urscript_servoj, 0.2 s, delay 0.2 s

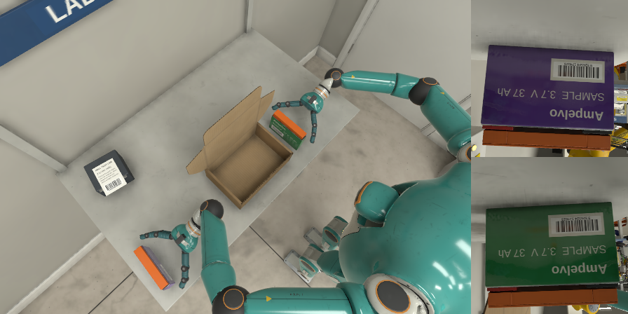R joints 57 54 -54 78 -43 57 6, 511 -101 62, 0 91 -42, -100 0 0, 126, tips 0 -97 130, 12 98 132, -12 97 132. L joints 79 68 -98 89 -138 101 -135, 479 561 62, 5 91 -41, -100 6 0, 126, tips 0 97 130, 12 -97 133, -12 -97 133. Torso joints 482. Base. Camera 319 426 996, 25 -28 -93, -70 -71 3
servoj([0.9921, 0.9448, -0.9457, 1.3679, -0.7418, 0.9940, 0.1039]) # right
rq_move(0) # right
set_thumb([0.000, -0.097, 0.130]) # right
set_index([0.012, 0.098, 0.132]) # right
set_middle([-0.012, 0.097, 0.132]) # right
servoj([1.3847, 1.1906, -1.7164, 1.5546, -2.4093, 1.7591, -2.3502]) # left
rq_move(0) # left
set_thumb([0.000, 0.097, 0.130]) # left
set_index([0.012, -0.097, 0.133]) # left
set_middle([-0.012, -0.097, 0.133]) # left
set_torso([0.482])
set_base([0.000, 0.000, 0.0000])

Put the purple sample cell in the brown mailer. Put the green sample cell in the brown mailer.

servoj([1.0007, 0.9065, -0.9643, 1.3574, -0.7581, 0.9747, 0.1136]) # right
set_thumb([0.000, -0.092, 0.135]) # right
set_index([0.012, 0.090, 0.136]) # right
set_middle([-0.012, 0.089, 0.137]) # right
servoj([1.3649, 1.1950, -1.7263, 1.5067, -2.4199, 1.7061, -2.3716]) # left
set_thumb([0.000, 0.090, 0.136]) # left
set_index([0.012, -0.089, 0.137]) # left
set_middle([-0.012, -0.089, 0.137]) # left
